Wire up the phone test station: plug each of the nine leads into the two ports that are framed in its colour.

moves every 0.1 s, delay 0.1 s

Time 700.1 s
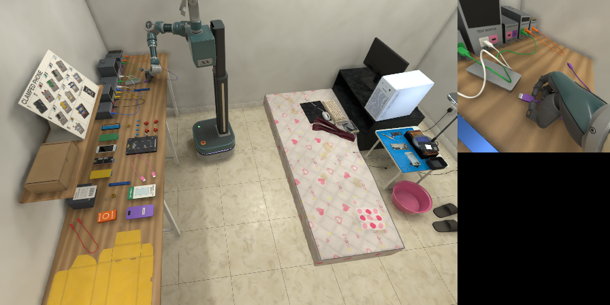C553 R324826685456589491464492593004t518533607i519559609m506545563r490541557l478541552e350736728

hold
Rr500502499
hold
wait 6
Rt502518490i504482488
Rt502519489i504481487
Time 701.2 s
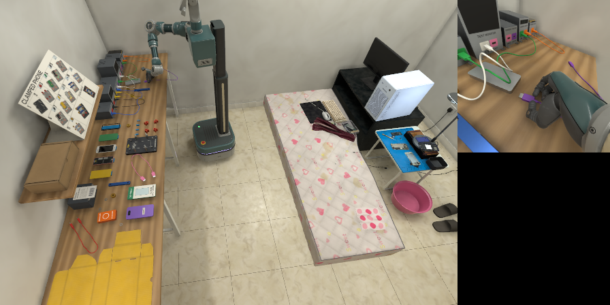C553 R324826685455589490464492593005t518533607i518559609m506545563r490543556l478542551e350736728

hold
Rt502520489
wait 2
R501503500t502518490i504482488
R501504500t502517491i504483489
Rt501516492i503484490
Rt501515492
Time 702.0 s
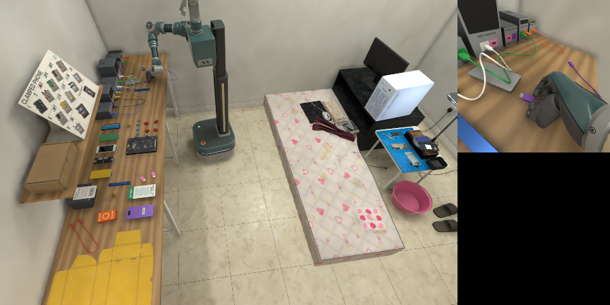C553 R323826685455589490464492593005t518533607i518559609m506545563r490543556l478542551e350736728

hold
Rt501514493i502485491
hold
hold
hold
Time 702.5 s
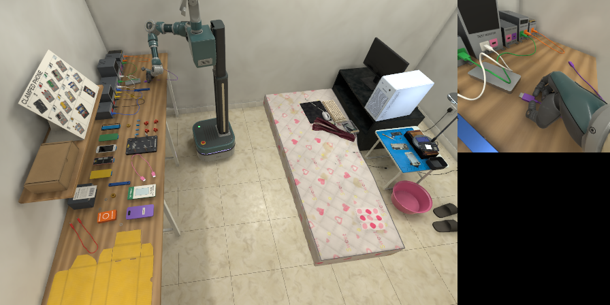C553 R323826685455589490464492593005t519533606i518559608m506545563r490543556l478542551e350736728

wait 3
Rt501518490i504482488
Rt501519489i504481487
hold
hold
R501502499
R501501500
hold
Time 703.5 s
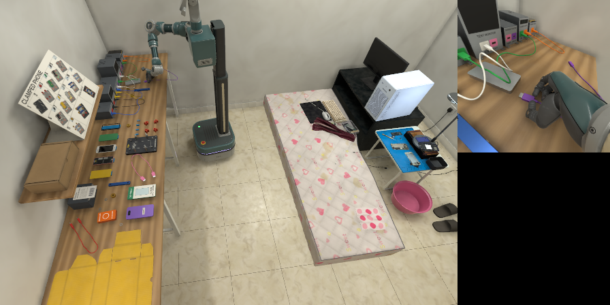C553 R324826686455589490464492593005t519533606i519559608m506545563r490543556l478542551e350736728

hold
R501501499
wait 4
R501498500t501520489i504480486
R501495499
R499487498501501500500
